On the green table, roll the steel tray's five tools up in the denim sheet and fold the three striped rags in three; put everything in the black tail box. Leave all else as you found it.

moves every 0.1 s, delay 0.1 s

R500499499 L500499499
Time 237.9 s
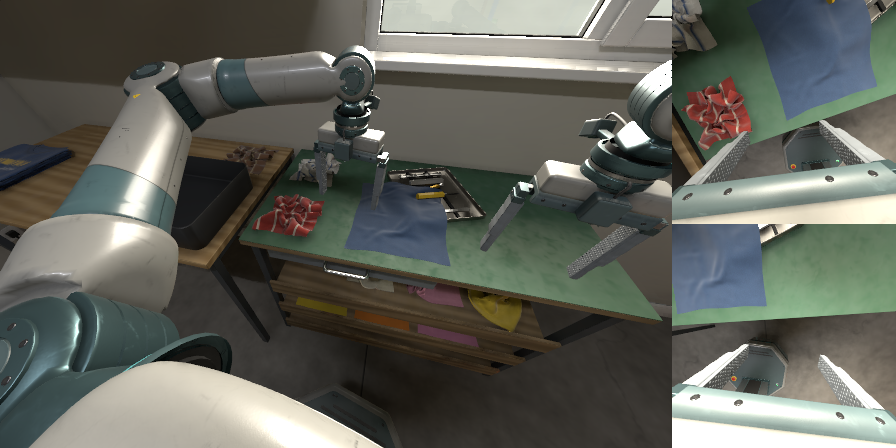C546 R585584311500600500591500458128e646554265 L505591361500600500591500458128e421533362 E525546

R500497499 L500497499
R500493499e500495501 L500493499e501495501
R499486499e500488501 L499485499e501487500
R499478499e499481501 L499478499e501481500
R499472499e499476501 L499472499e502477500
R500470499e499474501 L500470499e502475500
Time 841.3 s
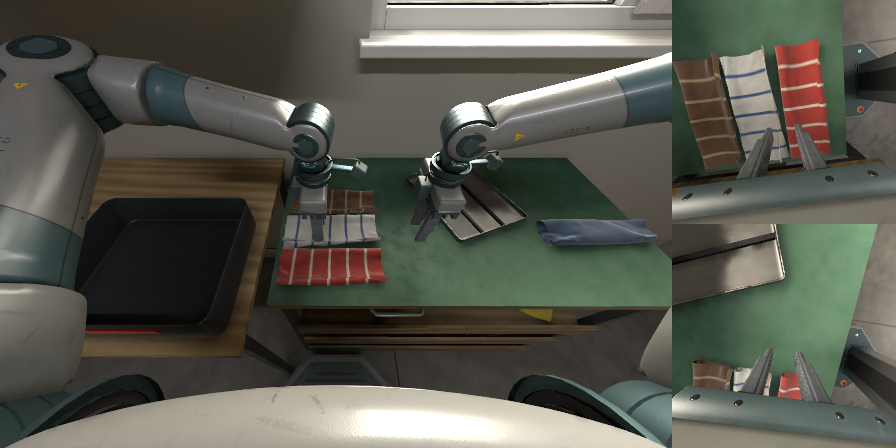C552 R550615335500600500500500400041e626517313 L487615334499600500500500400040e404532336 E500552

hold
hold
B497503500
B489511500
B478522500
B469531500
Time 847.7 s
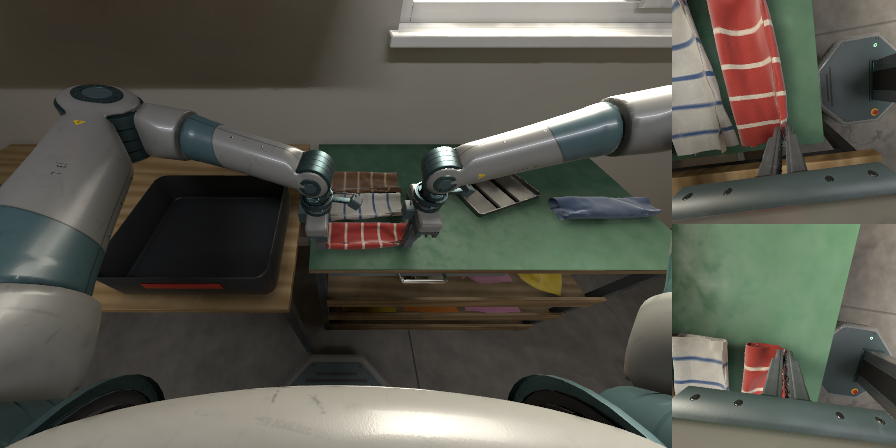C552 R549636340500600503501503400005e623531320 L488636337500600503500503400007e406547338 E500552

hold
hold
hold
R500502501
hold
R500501501
hold
hold
hold
hold
R500502501
hold
R500501501
hold
hold
hold
R500502501
hold
R500501501
hold
hold
hold
hold
R500502501
hold
R500501501
hold
hold
hold
hold
R500502501
hold
R500501501
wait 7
R500502500
hold
hold
R500501501
hold
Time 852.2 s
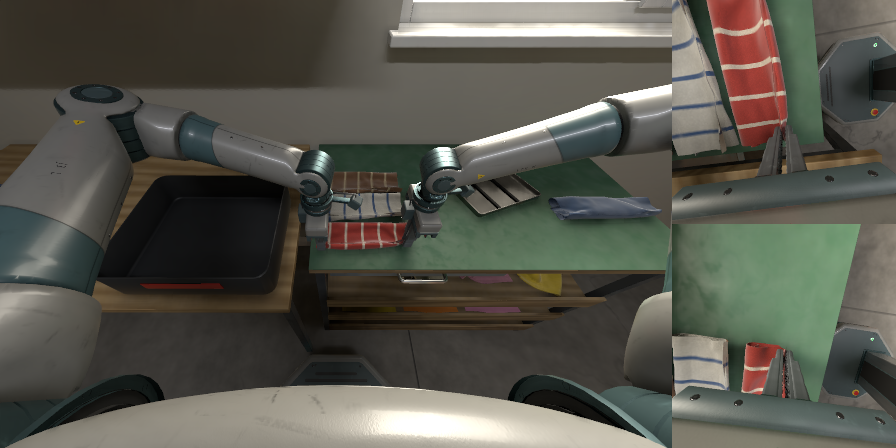C552 R549636340500600503501503400005e622531321 L488636337500600503500503400007e406547338 E500552

hold
R501495501 L499495501
R501489501 L499489502
R502484501 L499484503501499500495
R501481500500500500495 L499481502
R501480500 L499480501
R501481501 L499481501
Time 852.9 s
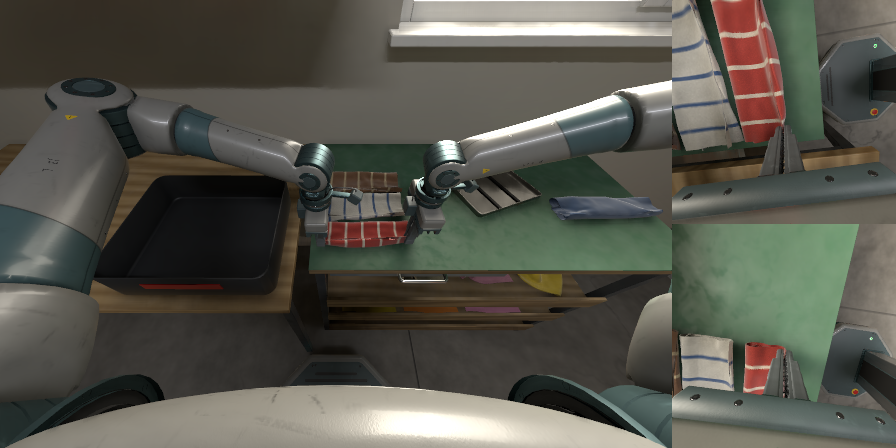C552 R549632340500600503501503400003e624528318 L487632338500600504501504400003e405543337 E500552

R501486500 L499486501
hold
hold
hold
hold
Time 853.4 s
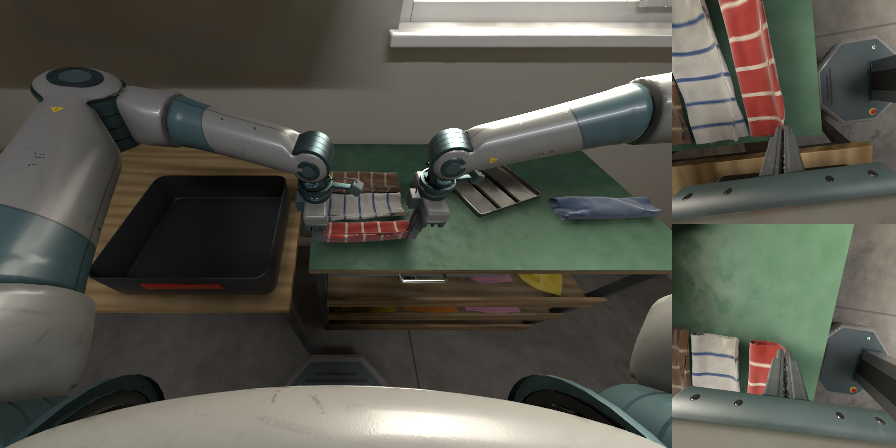C552 R550628341500600503501503400003e624526317 L487627338500600504501504400003e405541337 E500552

hold
L499500499
L498500499
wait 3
R499490501501500500500 L499490501
R499480502502500500500e500488496 L499480504501500500500
R498466504503500500500e502479492 L498467508503501499500
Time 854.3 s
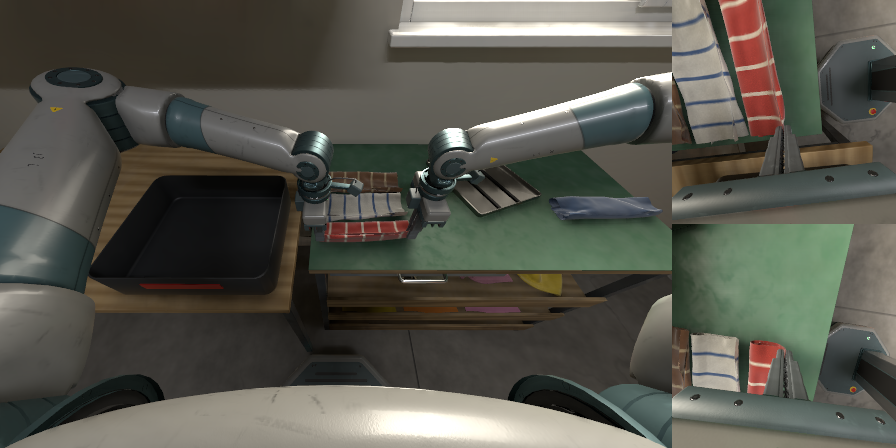C552 R550627341500600503501503400003e625526317 L487627338500600504501504400003e404541337 E500552

R498457505504500500500e501475490 L498457510504501499500
R496451507504500500500e501473489 L497451511504500500500
R496449508504500500500e499473489 L496449511504500500500
R495453508504500499500 L495453510503500501500
R495458507 L494459509503500500500
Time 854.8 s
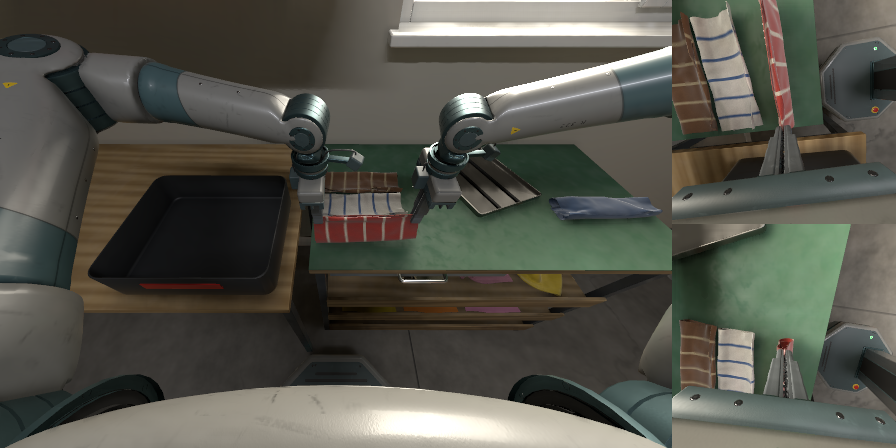C552 R549611343499600509501509400003e626516313 L486611343501600508501508400003e402530334 E500552

R495467506503500499500 L494467507503500500500
R496475505 L495475505
R497484503 L496485502
L498492500
hold
